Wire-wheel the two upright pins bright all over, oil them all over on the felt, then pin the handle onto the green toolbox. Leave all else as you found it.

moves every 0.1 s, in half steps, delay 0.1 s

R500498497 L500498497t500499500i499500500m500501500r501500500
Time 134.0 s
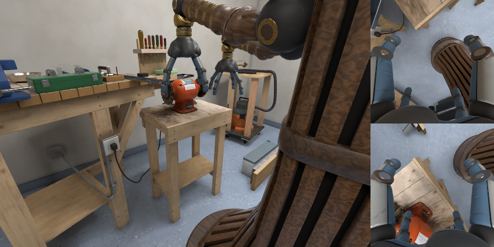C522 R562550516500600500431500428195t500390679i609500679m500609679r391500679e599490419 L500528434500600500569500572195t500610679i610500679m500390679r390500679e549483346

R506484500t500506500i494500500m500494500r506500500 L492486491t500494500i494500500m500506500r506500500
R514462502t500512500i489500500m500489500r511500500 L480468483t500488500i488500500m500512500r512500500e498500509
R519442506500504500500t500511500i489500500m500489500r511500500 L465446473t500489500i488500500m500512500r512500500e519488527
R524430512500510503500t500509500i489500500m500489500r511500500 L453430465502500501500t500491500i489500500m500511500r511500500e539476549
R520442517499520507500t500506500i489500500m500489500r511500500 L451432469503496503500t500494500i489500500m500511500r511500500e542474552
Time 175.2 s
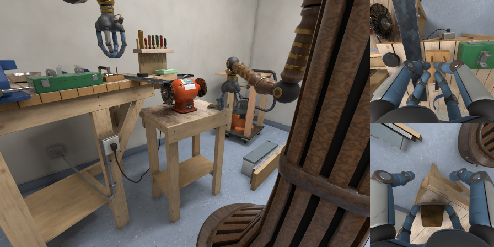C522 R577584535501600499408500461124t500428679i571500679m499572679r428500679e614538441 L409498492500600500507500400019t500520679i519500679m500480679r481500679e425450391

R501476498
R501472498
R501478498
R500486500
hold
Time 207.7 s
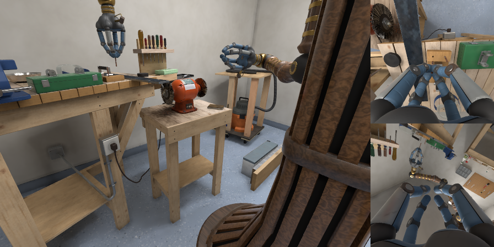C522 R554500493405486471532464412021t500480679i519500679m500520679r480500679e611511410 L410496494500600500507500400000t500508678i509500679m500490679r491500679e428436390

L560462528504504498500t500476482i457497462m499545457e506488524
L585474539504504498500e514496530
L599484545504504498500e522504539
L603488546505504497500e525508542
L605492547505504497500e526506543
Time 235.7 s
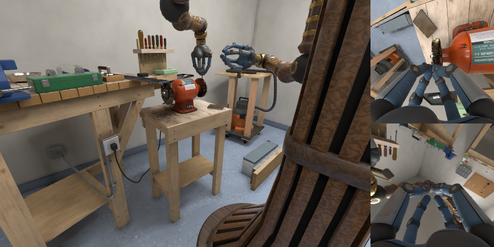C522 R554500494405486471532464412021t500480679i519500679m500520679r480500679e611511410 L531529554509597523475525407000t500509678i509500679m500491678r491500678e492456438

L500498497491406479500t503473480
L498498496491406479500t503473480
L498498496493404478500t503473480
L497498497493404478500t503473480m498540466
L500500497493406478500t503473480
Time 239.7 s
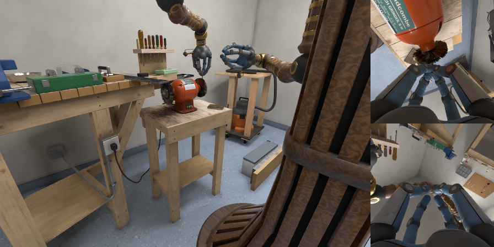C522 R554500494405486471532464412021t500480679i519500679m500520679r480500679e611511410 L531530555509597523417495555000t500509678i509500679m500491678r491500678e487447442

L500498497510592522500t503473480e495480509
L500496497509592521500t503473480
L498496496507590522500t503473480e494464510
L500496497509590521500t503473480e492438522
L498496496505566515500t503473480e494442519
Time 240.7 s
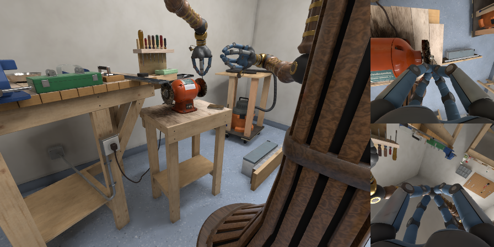C522 R554500494405486471532464412021t500480679i519500679m500520679r480500679e611511410 L531530555509597523514476596000t500509678i509500679m500490678r491500678e484434446

Lt503473480
Lt503473480
Lt503473480
Lt503473480
Lt503473480
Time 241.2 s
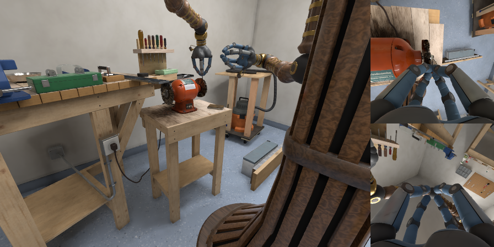C522 R554500494405486471532464412021t500480679i519500679m500520679r480500679e611511410 L531530555509597523514476596000t500509678i509500679m500490678r491500678e484434446

L498502496t503473480
L498504496498480496500t503473480e510522495
L500502497496442486500t503473480e516556485
L498500496494416479500t503473480e517564483
L497500495493408478500t503473480
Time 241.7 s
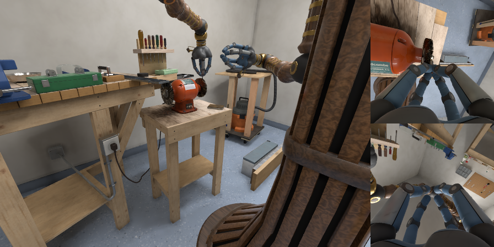C522 R554500494405486471532464412021t500480679i519500679m500520679r480500679e611511410 L531531555509597523484478596000t500509678i509500679m500490678r491500678e485440444

L498498496491408479500t503473480
L500498497491410479500t503473480
L500498497491410479500t503473480
L500498497493408481500t503473480
L498498496493408481500t503473480
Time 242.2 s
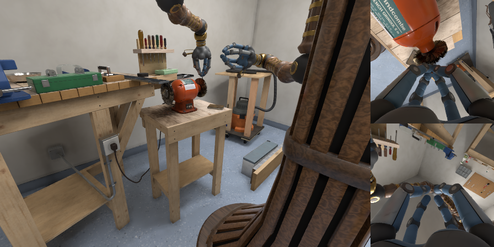C522 R554500494405486471532464412021t500480679i519500679m500520679r480500679e611511410 L531530555509597523412497548000t500509678i509500679m500490678r491500678e487448442

L498498496493410478500t503473480e510510498
L498498499493408478500t503473480m499540467
L500498497493406478500t503473480
L501500496491406479500t503473480i455499458
L500496497491406479500t503473480e516510500
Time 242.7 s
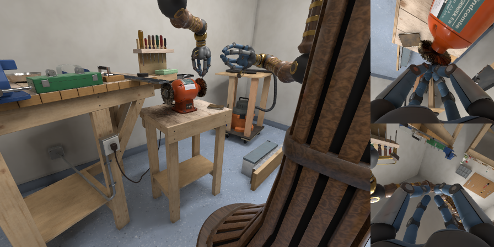C522 R554500494405486471532464412021t500480679i519500679m500520679r480500679e611511410 L531531555509597523409518461000t500509678i509500679m500490678r491500678e490452440

L500498494493404478500t503473480
L498498496493404478500t503473479i455498458
L500498497491406477500t503473479e518510500
L498498496493406478500t503473480
L498498496493404478500t503473480
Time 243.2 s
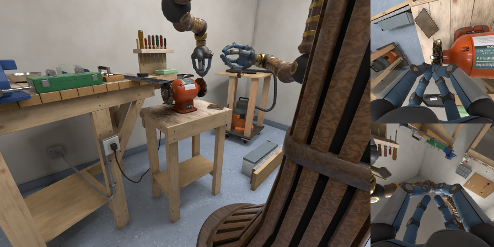C522 R554500494405486471532464412021t500480679i519500679m500520679r480500679e611511410 L531531555509597523481524405000t500509678i509500679m500490678r491500678e493457439

L500498497493404478500t503473480m498540466e516508500
L498498496491404479500t503473480
L498498496493406478500t503473480
L500498497493406478500t503473480
L497498497493404478500t503473480
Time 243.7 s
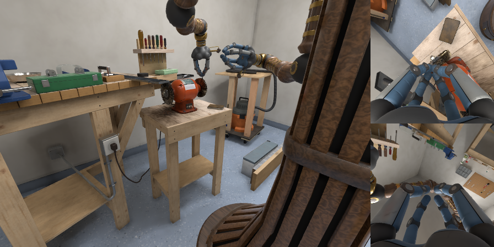C522 R554500494405486471532464412021t500480679i519500679m500520679r480500679e611511410 L531531555509597523569511428000t500509678i509500679m500490678r491500678e497461437

L498498496493404478500t503473480e517508501
L501500496491406479500t503473480
L497496497491406479500t503473480
L500498497493406478500t503473480
L498498496493404478500t503473480
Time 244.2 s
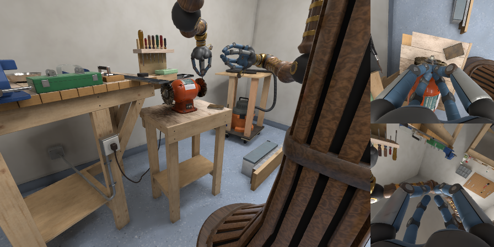C522 R554500494405486471532464412021t500480679i519500679m500520679r480500679e611511410 L531531555509597523599488512000t500509678i509500679m500490678r491500678e502464436

L501498496493404478500t503473480e517506501
L498494496494418482500t503473480
L498486493495454490500t504473480
L499480492t504473480
L498476493t504473480
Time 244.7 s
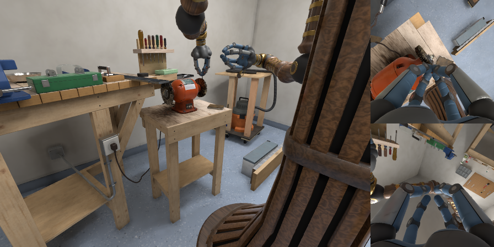C522 R554500494405486471532464412021t500480679i519500679m500520679r480500679e611511410 L531529554509597523567477571000t500509678i509500679m500490678r491500678e506467435

L496480492502512504500t504473480
L498486493505550512500t504473480
L500494497507582519500t504474480
L500498497509594523500t504474480e477480509
L500498497509596523500t504474480
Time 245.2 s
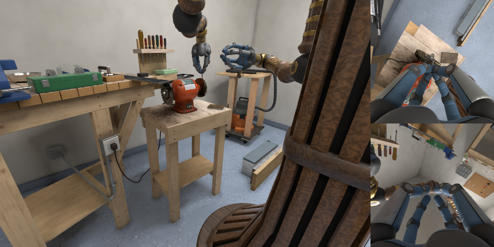C522 R554500494405486471532464412021t500480679i519500679m500520679r480500679e611511410 L530526553508597523593484534000t500509678i509500679m500490678r491500678e503467435

L497496497507596522500t504474481
L501498496507596522500t504474481
L500498497509596521500t504474481
L500496497507596522500t504474481e479478509
L498496496507594522500t504474481
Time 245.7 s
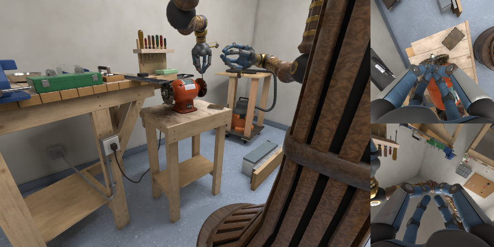C522 R554500494405486471532464412021t500480679i519500679m500520679r480500679e611511410 L530526554508597523583506445000t500509678i509500679m500490678r491500678e498463436

L498498496507594522500t504474481
L500498497507596522500t504474481
L498498496507596522500t504474481e482476509
L497496497509594523500t504474481
L497496497509594523500t504474481
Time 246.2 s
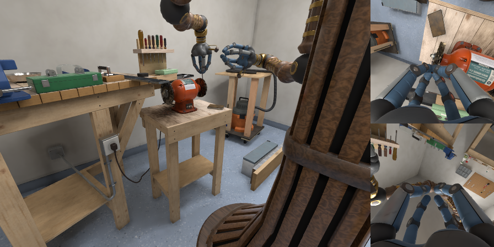C522 R554500494405486471532464412021t500480679i519500679m500520679r480500679e611511410 L530526553508597523503523403000t500509678i509500679m500490678r491500679e492458437

L498498496507596522500t504474481
L498496496507596522500t504474481m499540466e489474509
L500498497509596523500t504474481
L500496497509596523500t504474481
L498498496507594522500t504474481
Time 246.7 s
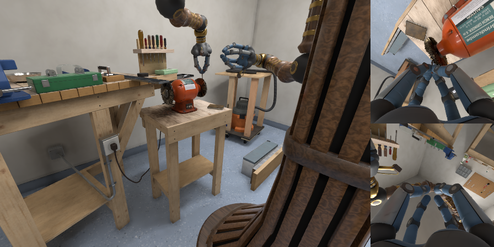C522 R554500494405486471532464412021t500480679i519500679m500520679r480500679e611511410 L530526554509597524420521443000t500509678i509500679m500490678r491500678e488453439

L498496496507592522500t504474481e491476511
L500496497509590523500t504474481
L500498497507590522500t504474481
L500498497507592522500t504474481i455497458
L498496496509592521500t504474481e494478508
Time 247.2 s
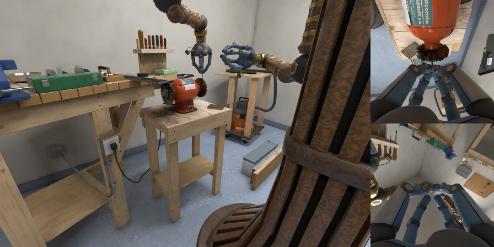C522 R554500494405486471532464412021t500480679i519500679m500520679r480500679e611511410 L530526554509597523404502528000t500509678i509500679m500490678r491500678e485448440

L498496496509590521500t504474481
L498496496509590523500t504474481i455498458
L501500496509592523500t504474481
L500496497507592522500t504474481e497470513
L500496497507594522500t504474481e492436525
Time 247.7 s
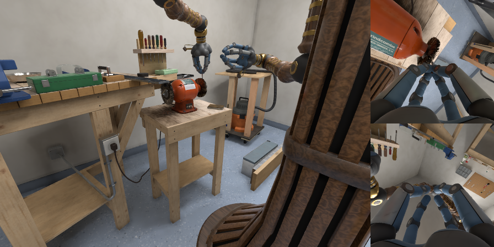C522 R554500494405486471532464412021t500480679i519500679m500520679r480500679e611511410 L530526553509597523463481591000t500509678i509500679m500490678r491500678e483444442

L500496497509590521500t504474481e489418525
L497496497505558512500t504474481e497444516
L498496496502520504500t504474481
Lt504474481
Lt504474481
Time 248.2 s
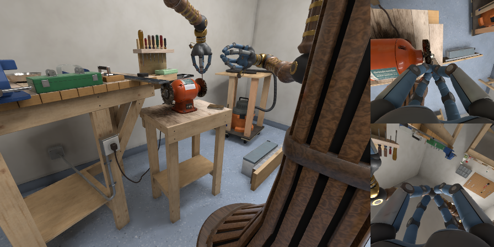C522 R554500494405486471532464412021t500480679i519500679m500520679r480500679e611511410 L530526553508597523517475595000t500509678i509500679m500490678r491500678e481430446

Lt504474481
Lt504474481
Lt504474481
Lt504474481
Lt504474481
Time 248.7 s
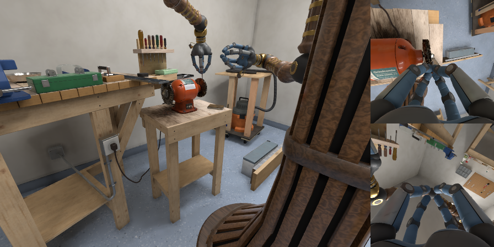C522 R554500494405486471532464412021t500480679i519500679m500520679r480500679e611511410 L530526553509597523517476596000t500509678i509500679m500490678r491500678e480430446

Lt504474481
Lt504474481
Lt504474481
Lt504474481
Lt504474481
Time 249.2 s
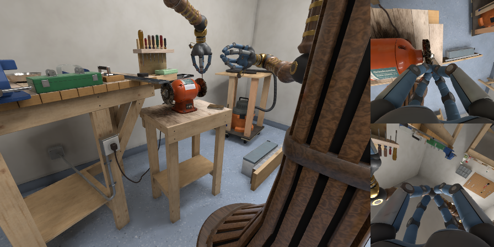C522 R554500494405486471532464412021t500480679i519500679m500520679r480500679e611511410 L530526553509597523517476596000t500509678i509500679m500490678r491500678e480430446

Lt504474481
Lt504474481
Lt504474481
Lt504474481
Lt504474481
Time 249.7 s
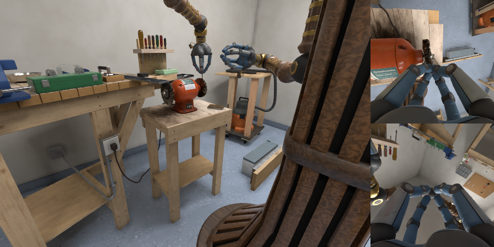C522 R554500494405486471532464412021t500480679i519500679m500520679r480500679e611511410 L530526553509597523517476596000t500509678i509500679m500490678r491500678e480430446

Lt504474481r544501458
Lt504474481
Lt504474481
Lt504474482
Lt504474482
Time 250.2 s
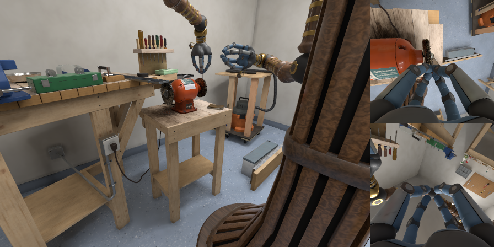C522 R554500494405486471532464412021t500480679i519500679m500520679r480500679e611511410 L530526553509597523517476596000t500509678i509500679m500490678r491500678e480430446

Lt504474481
Lt504474481
Lt504474481
Lt504474481
Lt504474481i455499458
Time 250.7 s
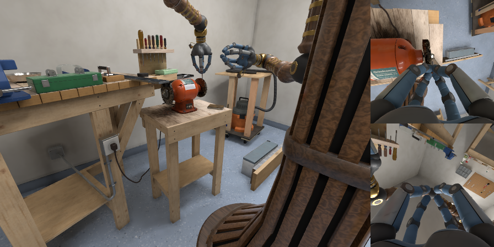C522 R554500494405486471532464412021t500480679i519500679m500520679r480500679e611511410 L530526553509597523517476596000t500509678i509500679m500490678r491500678e480430446

Lt504474481r544501459
Lt504474481
Lt504474481
Lt504474481
Lt504474481
